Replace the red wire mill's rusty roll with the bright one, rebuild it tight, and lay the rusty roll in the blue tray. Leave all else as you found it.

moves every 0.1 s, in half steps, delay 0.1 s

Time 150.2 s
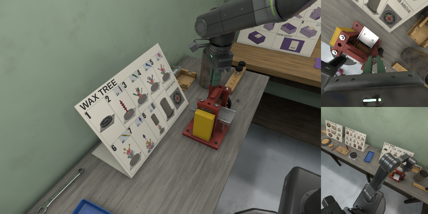C544 R544610393500600500463500593012e576498324

R500498498500382500500
R500498498500382500500
R500498498500382500500
R500498498500382500500
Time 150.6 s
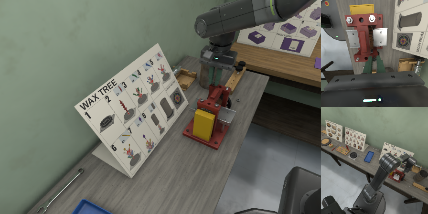C544 R544610393500600500405500531012e575498324

R500498498500384500500
R500498498500384502500
R500498498500382502500
R500498498500382500500
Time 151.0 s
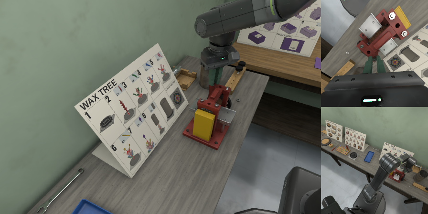C544 R544610393500600499410500457012e575498324

R500498498500382500500
R500498498500382500500
R500498498500382500500
R500498498500382502500
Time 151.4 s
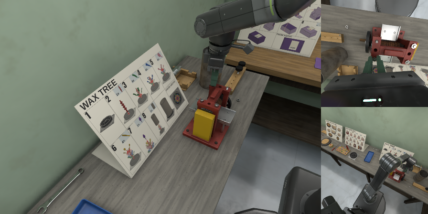C544 R544610393500600499475499403012e575498324

R500498498500382502500
R500498498500382502500
R500498498500384500500
R500498498500384500500
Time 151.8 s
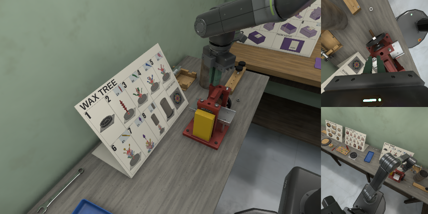C544 R544610393501600500567499426012e575498324

R500498498500382500500
R500498498500382502500
R500498498500382502500
R500500498500390500500
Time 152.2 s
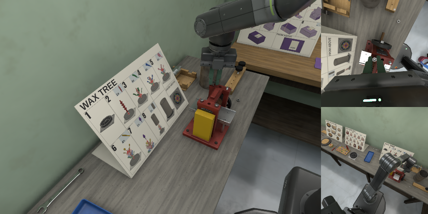C544 R544610393500600500600500492012e575498324

R500500498500430500500
hold
hold
hold
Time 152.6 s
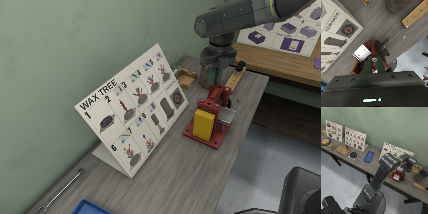C544 R544610393501600500594499534012e575498324

R502500498500500500510
R502500498500500500508
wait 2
R500498498
hold
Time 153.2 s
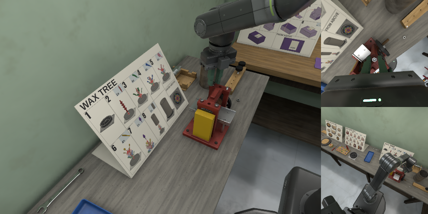C544 R544610393501600500594499534020e575498324

R500498498500524502500
R502498498500570500500
R502498498500602500500
R500498498502612500500
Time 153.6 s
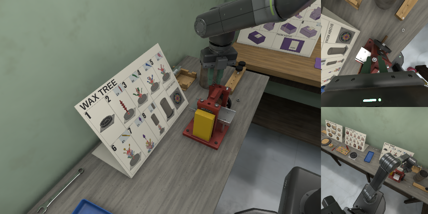C544 R544610393500600500600500491020e575498324

R502498498502612500500
R502500496500612500500
R500500498500612500500
R500498498500614500500
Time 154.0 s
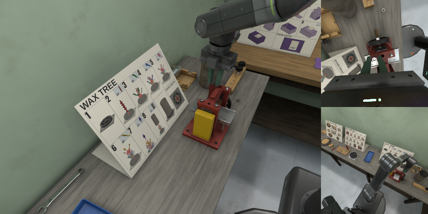C544 R544610393500600500560500420020e575498324

R500498498500614500500
R502498498500612500500
R502498498500612500500
R502498498500612500500
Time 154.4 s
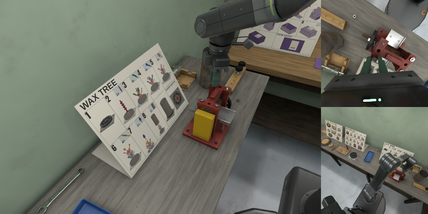C544 R544610393500600500491500400020e575498324

R500500498500614500500
R500500498500614500500
R500498498500612500500
R502498498500612500500
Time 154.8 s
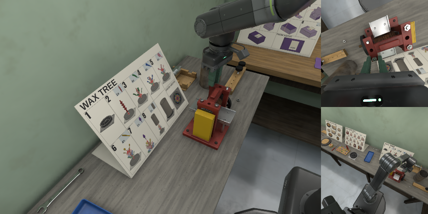C544 R544610393500600500414500449020e575498324

R502498498500614500500
R502498498500614500500
R500498498500612500500
R500498498502612500500
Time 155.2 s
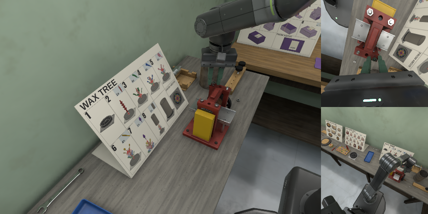C544 R544610393500600500405500530020e575498324

R500498498502588500500
R502498496500544500500
hold
hold
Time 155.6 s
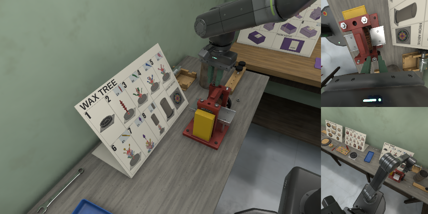C544 R544610393500600500424500565020e575498324

hold
R500500498500500502486
hold
hold
R502498498
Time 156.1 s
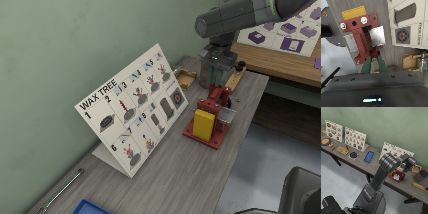C544 R544610393499600500424500565012e576498324

hold
hold
R502498498502474500500
R502498498502430500500
R502498498500398500500
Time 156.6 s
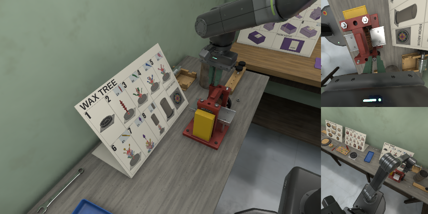C544 R544610393499600500420500559012e576498324

R502498498500388500500
R500498498500388500500
R500498498500388500500
R500498498500388500500
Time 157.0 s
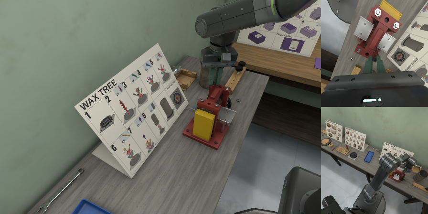C544 R544610393500600500403499475012e576498324

R500498498500386500500
R500498498502386500500
R500498498502388500500
R500498498500388500500
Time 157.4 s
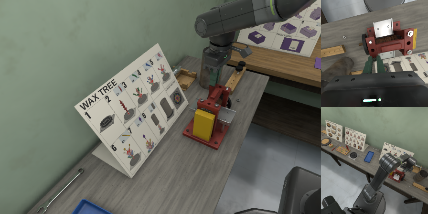C544 R544610393500600500445500416012e576498324

R500498498500388500500
R500498498500386500500
R500498498500386500500
R500498498500388500500
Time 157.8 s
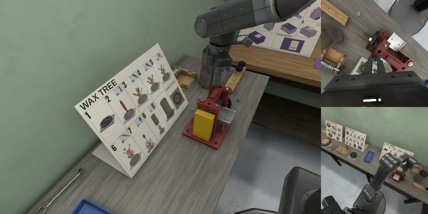C544 R544610393501600500536499407012e575498324

R500498498500388502500
R500496496500386502500
R500496496500386500500
R500494496500388500500
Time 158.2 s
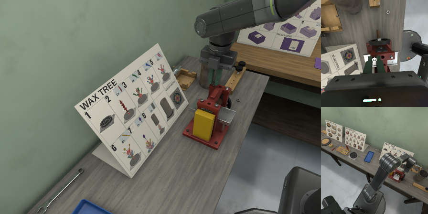C544 R544610393500600500593500464012e575498324

R500492496500388500500
R500492496500412500500
R502494498500456500500
R502498498
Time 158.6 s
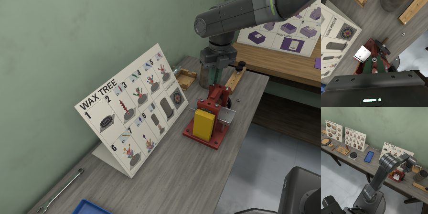C544 R544609393501600500595499532012e576498324

hold
hold
R502490498
R502480500500502500500
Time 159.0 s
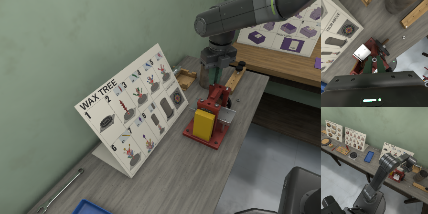C544 R544608393501600500594499534012e576497323

R510474505500516500500
R523476513500536500500
R541496524500566500500
R556520535500590500500
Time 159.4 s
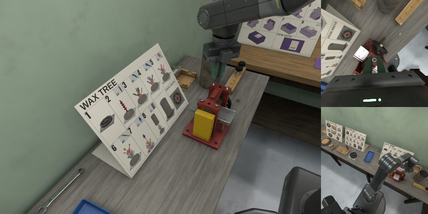C544 R548604395501600500599499515012e578497323

R564540543500602500500
R566550545502606500500
R568556544502610500500
R568562544500610500500
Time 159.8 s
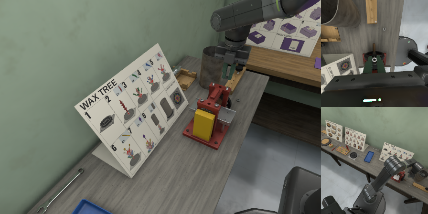C544 R563615406500600500575500434012e581501334

R566566545500610498500
R566570545502608498500
R564574543502606498500
R562578539502602500500
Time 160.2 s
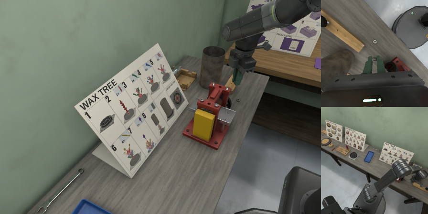C544 R577631416500600499505499400012e583509348

R556578535502592500500
R548574530500578500500
R531562518500552500500
R516546509502526500500
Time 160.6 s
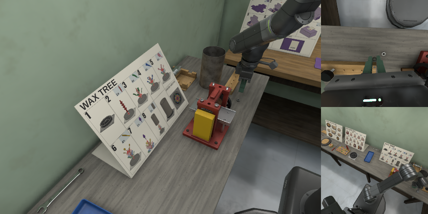C544 R587647423500600499451499413012e586519361

R506532500502510500500
R502524498
R500514498
hold
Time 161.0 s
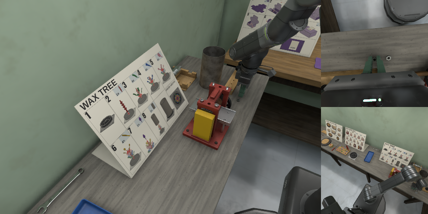C544 R588653423500600500447500415012e586523364

hold
R500498498500500500510
R500498498500500500508
hold
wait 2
